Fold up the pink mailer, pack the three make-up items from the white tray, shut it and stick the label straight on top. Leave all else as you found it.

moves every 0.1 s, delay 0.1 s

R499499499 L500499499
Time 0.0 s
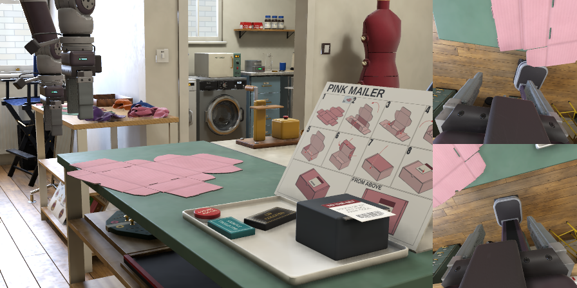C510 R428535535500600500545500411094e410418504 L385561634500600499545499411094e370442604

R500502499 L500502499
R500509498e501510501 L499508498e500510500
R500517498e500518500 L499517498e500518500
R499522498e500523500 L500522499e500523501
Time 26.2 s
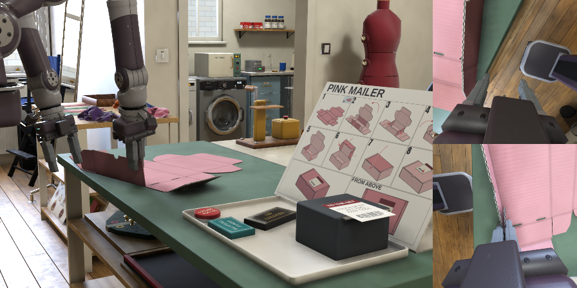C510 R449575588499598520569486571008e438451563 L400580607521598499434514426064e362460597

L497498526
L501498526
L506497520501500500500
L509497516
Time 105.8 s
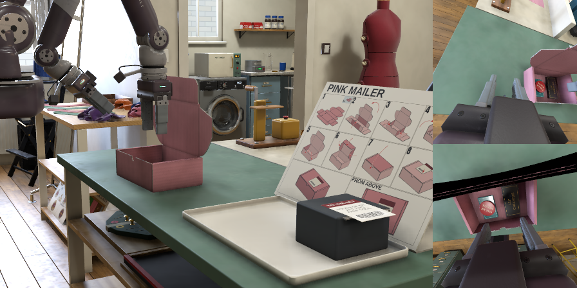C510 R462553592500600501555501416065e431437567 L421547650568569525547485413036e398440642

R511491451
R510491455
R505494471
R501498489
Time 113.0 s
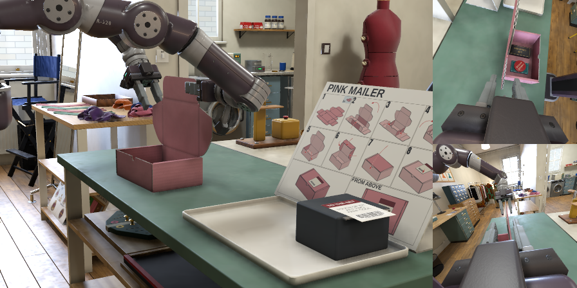C510 R485524596445500583583498555035e462488526 L457545638536577447417502445036e392465629

R497499501 L500501498
hold
hold
hold
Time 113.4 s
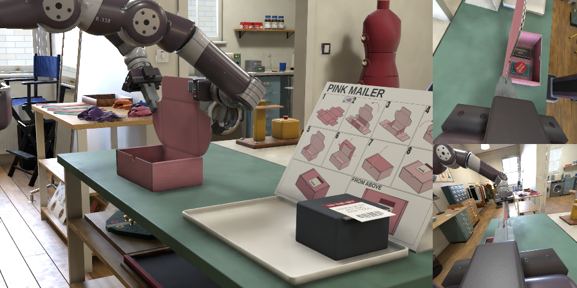C510 R484524597445500584584498555002e462487527 L458545638537577447417502445002e392465629

R495500497506500491500
R490501493516499474500
R486504490524499462500
R485507490526499459500
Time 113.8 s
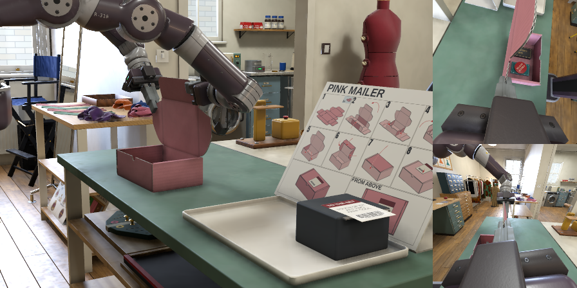C510 R481525594445499584577460550002e461485525 L458545638537577448417502445002e392465629

R487510491525499459500
R489512492525499459500
R491515494526499458500
R493516496526499458500
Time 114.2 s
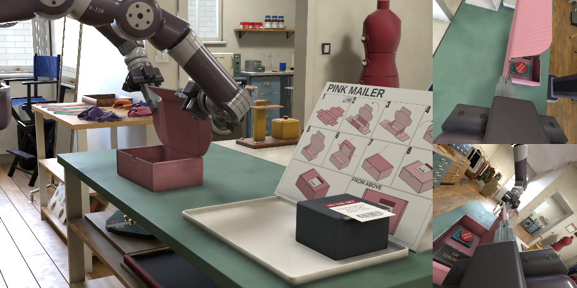C510 R476530591445499584536409523002e459486524 L458545638537577448417502445002e392465629

R496517497526499459500
R498517499525499459500
R501517501525500459500 L498501499
R503516503526500459500e496530500 Le501503501
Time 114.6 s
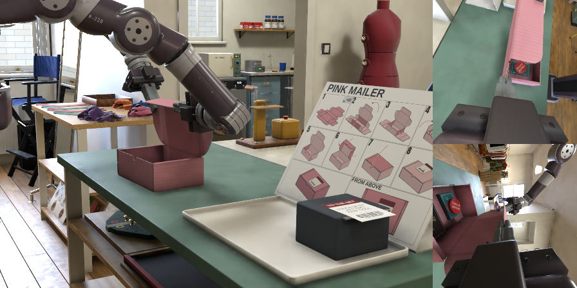C510 R476538591445500583477404484002e459494524 L458545638537577448417502445002e392465629

R506515504526500459500
R508513506526500460500
R506509505520500468500
R502504503510500484500
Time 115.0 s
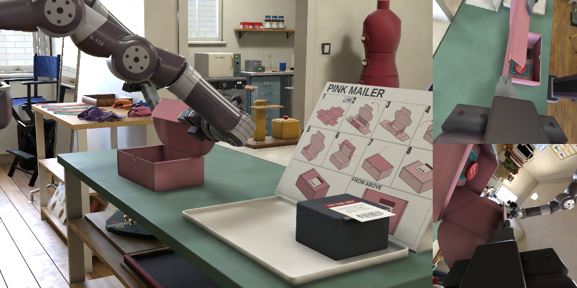C510 R479544593445500583432442455002e457507524 L458546638537577448417503445002e392464629

R496497499496500506500
R491490495481500529500
R488484494472500542500
R490481494470500546500
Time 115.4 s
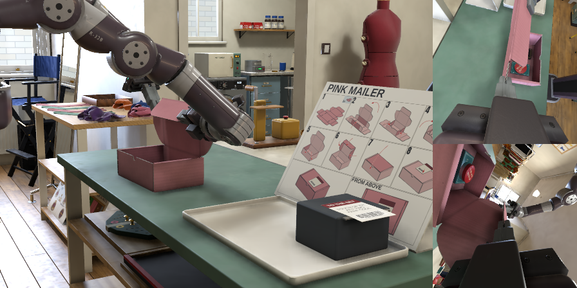C510 R477541592446501584456415472002e458498523 L458545638537577447417502445002e392465629

R492479496470499548500
R497478498469499547500
R499483500476499536523
R499492501489499517500
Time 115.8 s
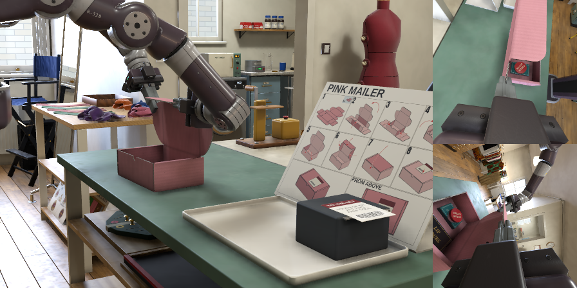C510 R475533591445500584519403513017e459488524 L458545638537576447417502445002e392465629

R499496501498499504500
R499498500
R502499494
R508499485
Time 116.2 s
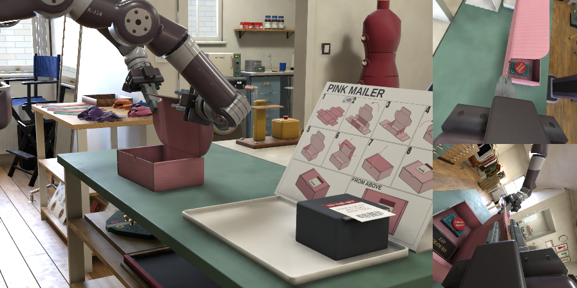C510 R476532590445500583523404515025e459488523 L458545638537576447417502445002e392465629

R512499479500500500500
R513499477
R510499483
R504500492
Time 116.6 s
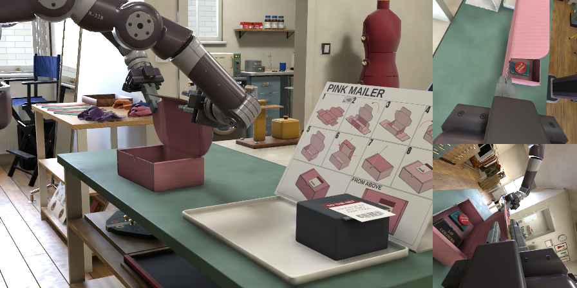C510 R482532582445500583523404515025e461490518 L458545638537577447417502445002e392465629

hold
hold
hold
hold
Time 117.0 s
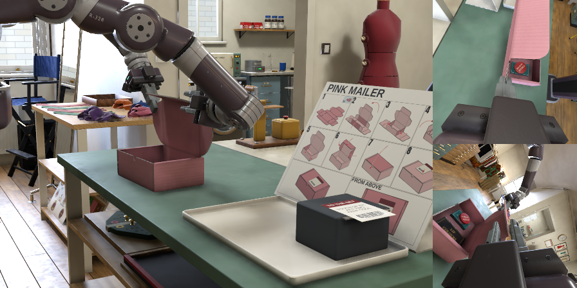C510 R482532581445500583523404515025e462490518 L458545638537576447417502445002e392465629

R499499500
R500499501
hold
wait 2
R505498497486507506510
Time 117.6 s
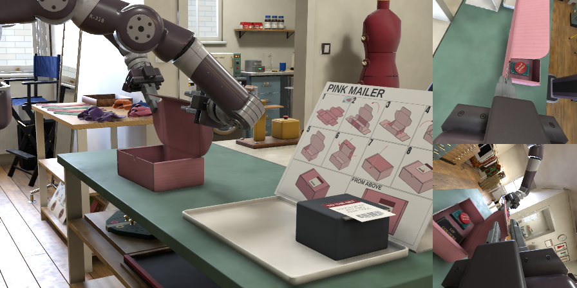C510 R482532582445500583523404515025e462491518 L458545638537577447417502445002e392465629

R511498494472513513500
R513498492467515515500
R514499492466515515500
R515500493466515515500
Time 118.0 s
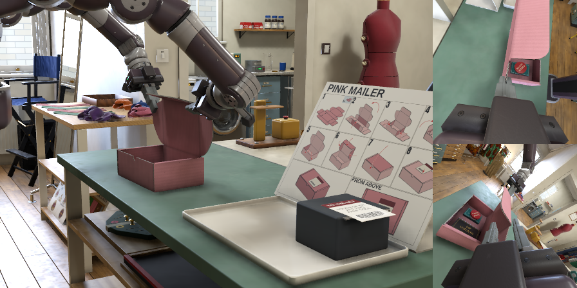C510 R488532579459529587548426547035e459472515 L458545638537577447417502444002e392465629

R516502494466515515500
R515504496466515515500
R514505499466515515500
R512508502466516515500
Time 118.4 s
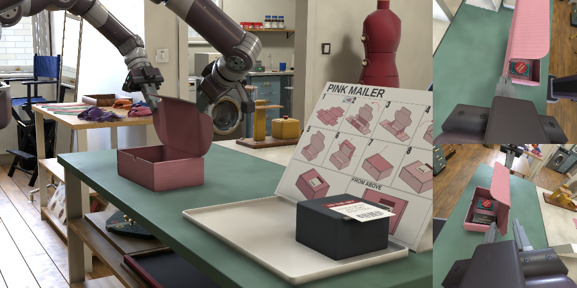C510 R494534577467561572573469561035e457463518 L458545638537577447417502444002e392465629

R508510504469515514500
R503507503481509508500
R500502501493503502500
hold
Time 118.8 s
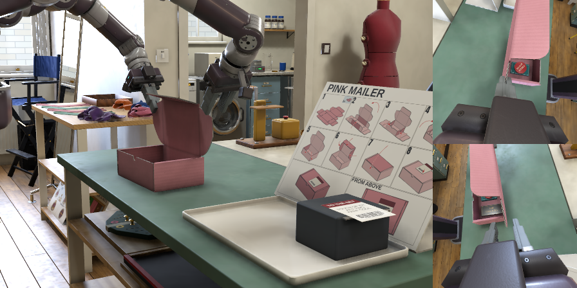C510 R497537578467576555584497555035e457464524 L458545638537576447417502445002e392465629

R499499499500500500500
hold
hold
R494507505
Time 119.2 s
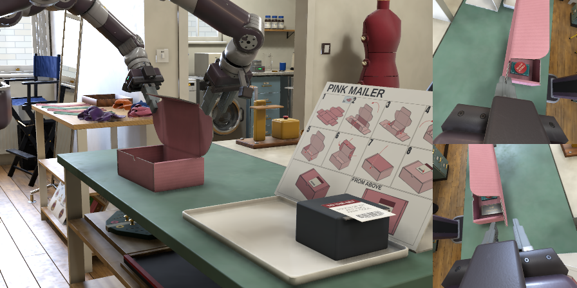C510 R497537578467576555584497555035e458464524 L458545638537577447417502445002e392465629

R490515510
R489518512
R490516510500500500465
R493510506
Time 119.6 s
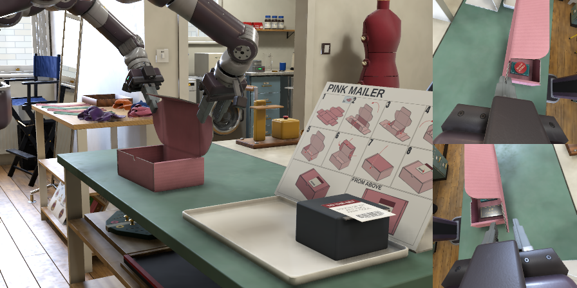C510 R493544582466576555583497555033e457467527 L458545638537576447417502445002e392465629

hold
R498500500
hold
hold
R498499500500502499500 L498501498500498499500
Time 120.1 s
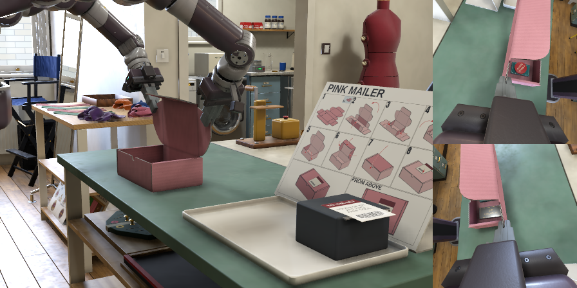C510 R493545583466576555584497555002e457467527 L458545638537577447417502445002e392465629

R495499499502513498500 L497501495501487496500
R492499498504524497500 L494501491501475494500
R489499497504530498500 L492501488500469495500
R487499498504532500500 L493500488499468496500
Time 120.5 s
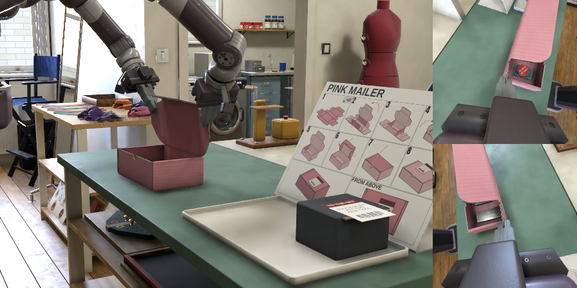C510 R491545582484575564594492533002e450456524 L456546636553575460434508426002e388452625

R487500499503532501500 L495500488498469497500
R487500500503531501500 L496501487498470498500
R487501501503530502500 L497501487498470498500
R487500503503530502500 L497501487498470498500
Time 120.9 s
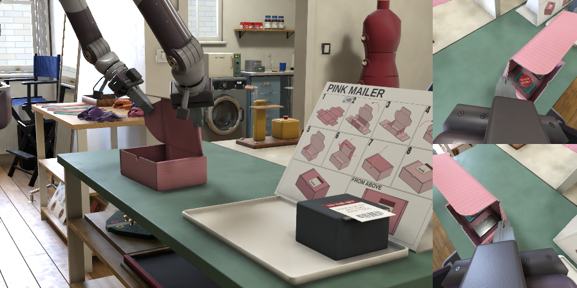C510 R487546581517571568598492484002e437449523 L454546632569571488477507403002e386444616

R488500504503530501500 L498501487498470497500
R488500504504528501500 L499501487498472497500
R489501503503523502500 L500501490498477498500
R492500503503518502500 L501501492498481498500
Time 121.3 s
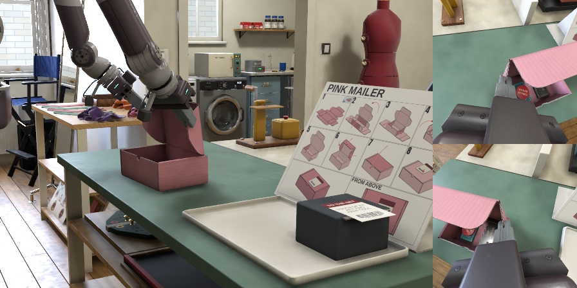C510 R483546582546569557581495441002e422452524 L453546628570569519522504403002e389442604

R493500505503516501500 L501501494499483498500
R493499507504517502500 L501501494499482498500
R492498507504520502500e499491522 L502500493498480497500e505502489
R492499507504521501500 L502500493498478497500
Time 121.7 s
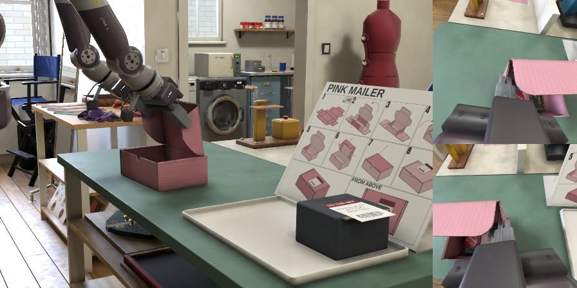C510 R481547584559567544561498421002e416453529 L454547625564568536549501413002e393443595

R491502503507514497500 L498504493502485493500
R490506497509505490500 L492508492507495488500e514520490
R488506493510500486500 L488508492510500486500e517525493
R488507492510498485500 L488509492511501485500
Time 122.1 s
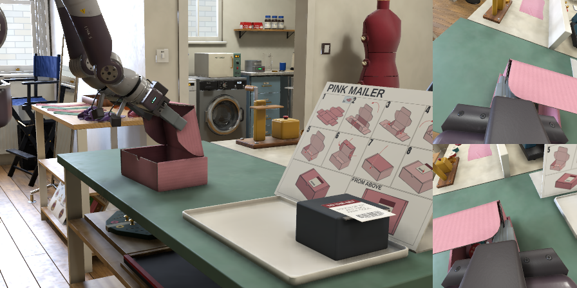C510 R478549584572557539546502411002e413458532 L453549623565557550563497422002e398450590

R490509494509498485500e504523512 L489512493511501486500
R491510495509498485500 L490513494511501486500
R491512496509497485500 L491514496512502486500
R490512495509497484500 L490514495512503486500
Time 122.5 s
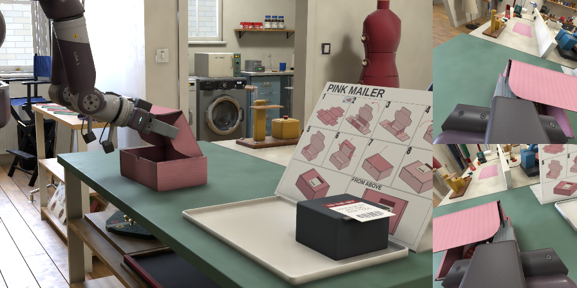C510 R474553581582534547549503413002e414471536 L449553620576534556561495421002e405467588

R490512494508496484500 L490514494513503487500
R492512494508496485500 L491514495513502488500
R494508496505497489500e513528515 L494510497509502492500
hold
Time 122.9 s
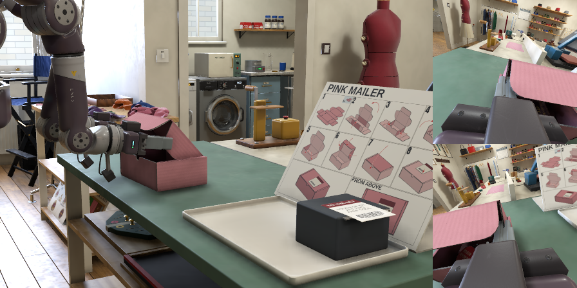C510 R471559578584509553553502415002e417487540 L445559619582509556556498417002e407487587

L499502500
L499501499501499500500
hold
hold
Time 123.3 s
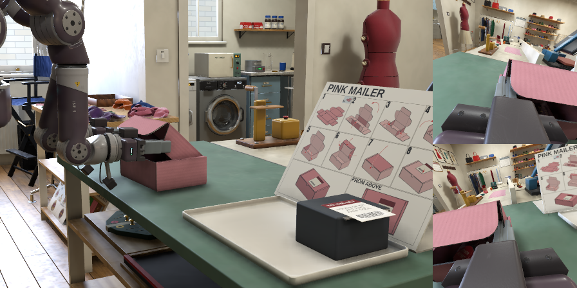C510 R471559578584506553553501415002e417487541 L445559618583507556556498417002e407488587

R499499501500499501522
R498499500e502498502
R489499494
R479498487
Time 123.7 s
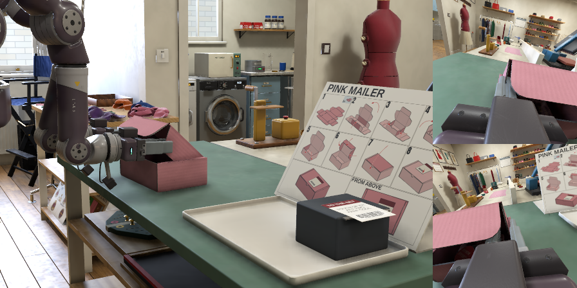C510 R470559578584507554554501416024e417487541 L445559618583506556556499417002e407488587

R474498484
R477496482500499500500
R493490476496494501500
R508484472490488502500
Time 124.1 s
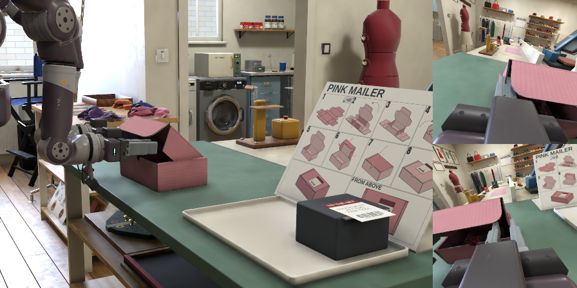C510 R461558571583508556556501417024e415483538 L445560618583506556556499417002e407488587

R511476484483479504500
R506470502479472505505
R499469518476468505500
R493473528474467505510
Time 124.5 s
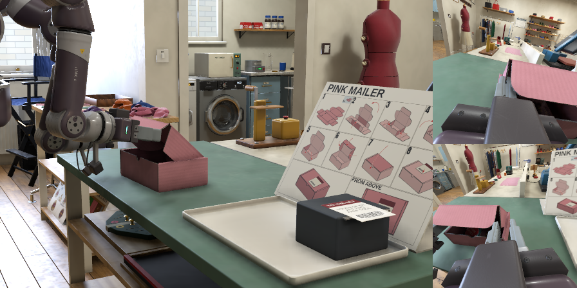C510 R464547567560530574580488441029e426458521 L445560618582506556556499417002e407488587

R490480533474467506500
R489485534474467506508
R489490534475468506500
R489494534475469505505
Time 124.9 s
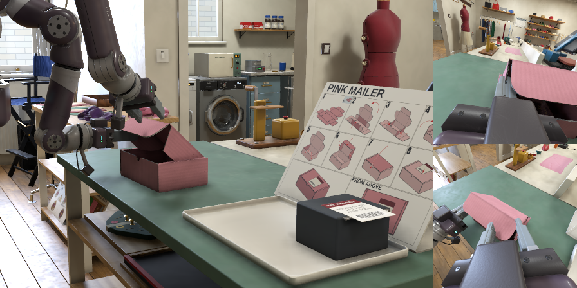C510 R459540582517562577598483492046e426440523 L445560618583506556556499417002e407488587

R489499533476470505500
R488503532477471504500
R489508529481476503500
R490512525485482502500
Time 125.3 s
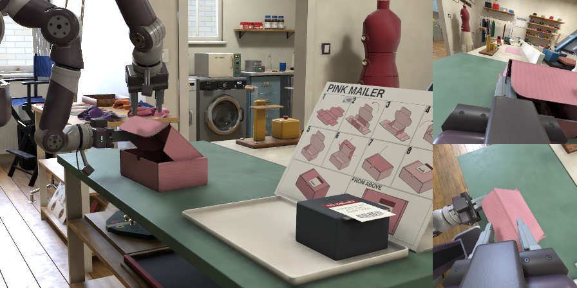C510 R454540596483585551592495538051e431439539 L445560618582506556556499417002e407488587

R491513519491490502500
R493512513497496501500 L499500500499500500522
R496508507 L500500500
hold
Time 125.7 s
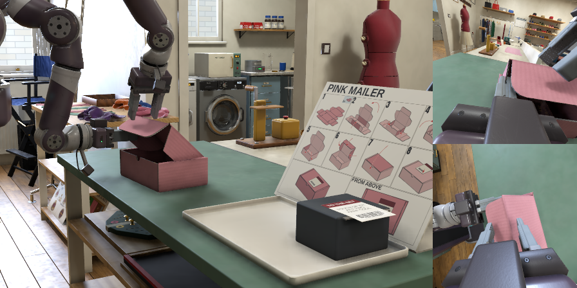C510 R451546604475589538586503551051e433445546 L445560618583507556556499417023e407488587

R499500500 L493498495
L482497487
L475497483
L474497483500500500500
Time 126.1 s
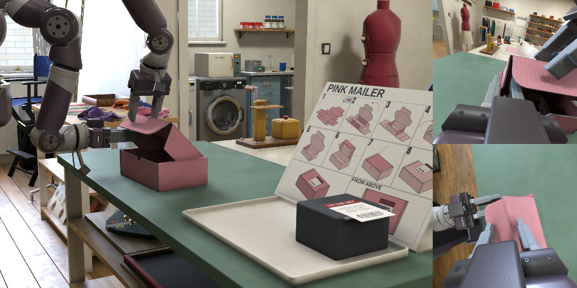C510 R451546604475589538586503550051e433445546 L440559615583507556556499417024e406488582

L477496502
L481494529
Re501502500 L492493546503505504500e477488574
L503492549505513510500
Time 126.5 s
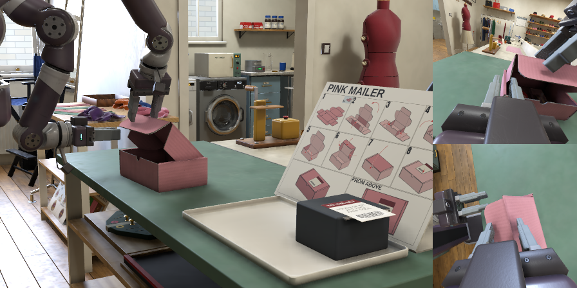C510 R451546604475589539586502550051e433446546 L432558620583508555556499417024e401486597

L515490544508520514500
L525489537510525517521
L534491529511528520500
L539493522512529521540
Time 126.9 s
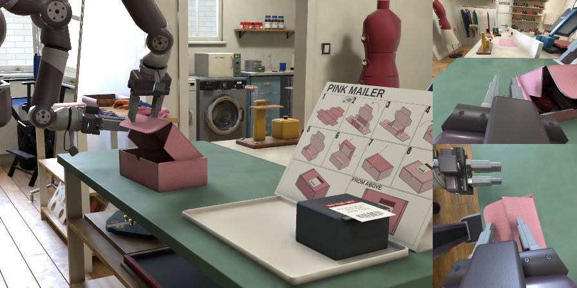C510 R451546604475589538586502550051e432445546 L441555638593522530527519405039e387471624

L543496514511528522521
L547500508511528522522
L548503500511528522500
L547505493511527522500
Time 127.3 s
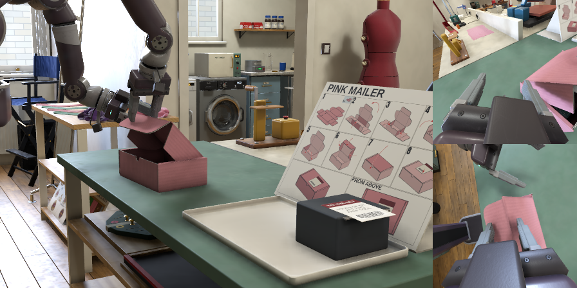C510 R451546604475589538586502550051e432445546 L460555644588547497478535409086e389464626

L546508486512526521500
L544511480512525519500
L539513477509517514500
L534514474
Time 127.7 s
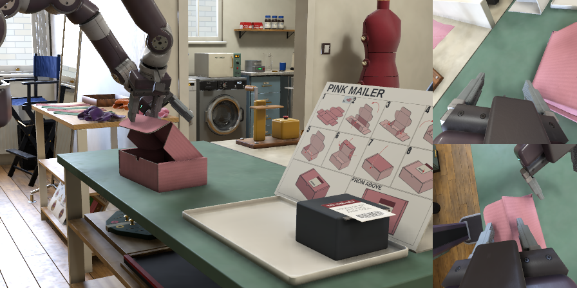C510 R451546604475589538586502550051e432445546 L480559638565572476436535431086e401472621

L528513473
L520512475
L513510480
L508508484
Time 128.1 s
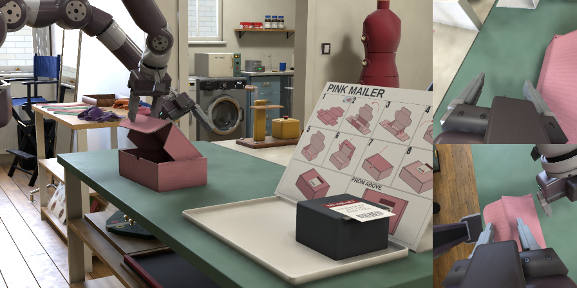C510 R451546604475589538586502550051e432445546 L490566628562575476434534434086e406479615

L504504489
hold
L500499498
hold
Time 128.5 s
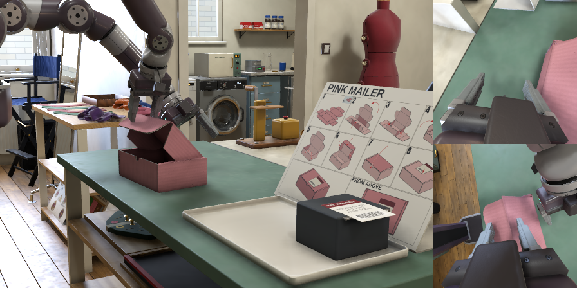C510 R451546604475589538586502550051e432445546 L492567624563574476434535433086e407480614

R499499499500500500497
R499500496501497498497 L494499499500497500500
R500501493503492494495 L487499499500492500500
R499503493507492490500 L487498499500492500500
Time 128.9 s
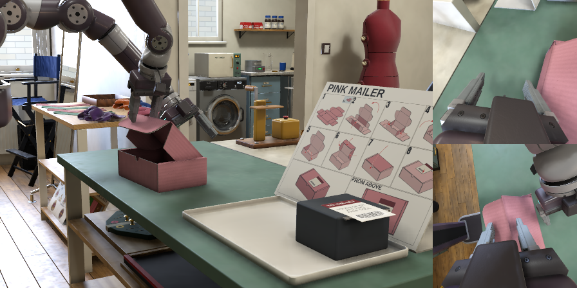C510 R451546603476589539583498555045e432445545 L490568625564574480438535430086e407477613

R499504496510497486497
R499506499512500483500
R500508499513500481500 L499500499
R500510498511500482500
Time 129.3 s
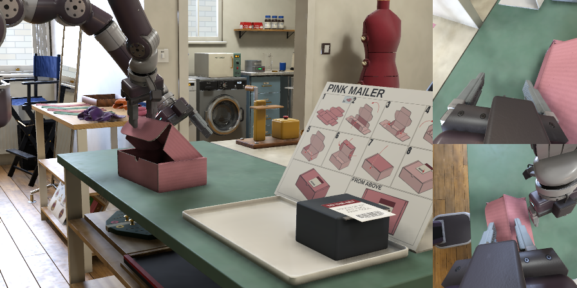C510 R451549603496584554578469554042e427444541 L488568624564574482440534428086e406476613

R500511497509500484497
R500512498507500489500
R500513498504501493500
R500513500
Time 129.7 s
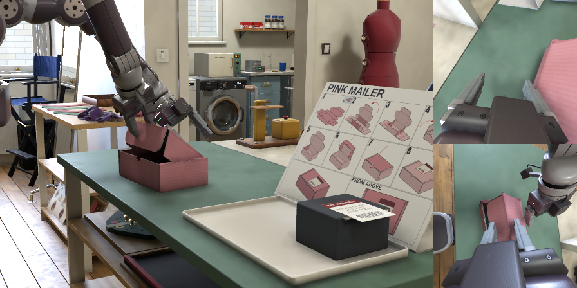C510 R451554602510577563571450550039e421452536 L488567624564574482440534428086e406476613

R499513500500500500500
R498512499
R497510498500500500503
R496509498
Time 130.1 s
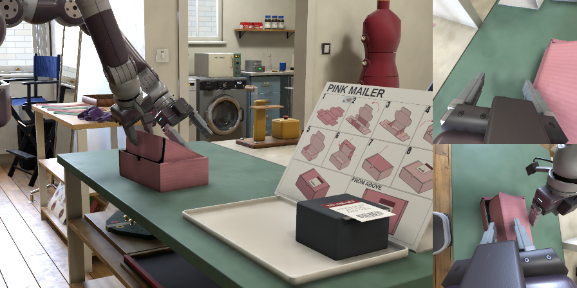C510 R451559601511577563571449550043e421456536 L488567624564574482440534428086e406476613

R496509498499500501497
R496508498497500504500
R496507498496500507524
R494509497495500507500
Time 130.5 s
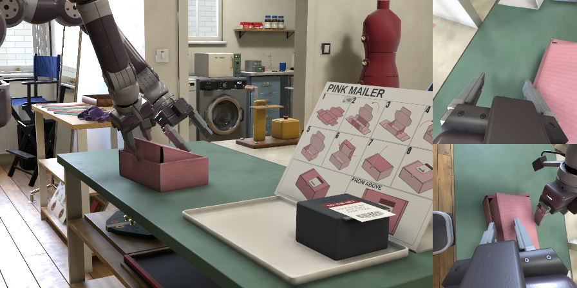C510 R450563600507579560573455551050e423457538 L488568624564574482440534428086e406476613

R491512494495500507500
R491511494497500505500
R493511496
R496509498
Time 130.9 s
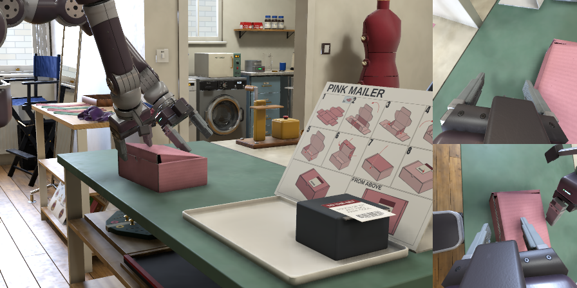C510 R447567599501582557576462553067e425458541 L488568624564574482440534428086e406475613

R498508499
R498508499
R499507499
R499505499
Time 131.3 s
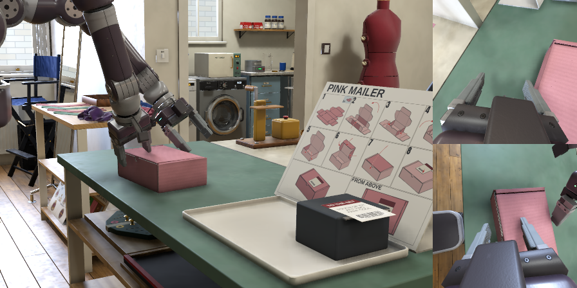C510 R447571599501582557576462553066e425461542 L488568624564574482440534428086e406476613

hold
hold
R499486499 L502485501
R500472499500501499500 L503473504501499499494
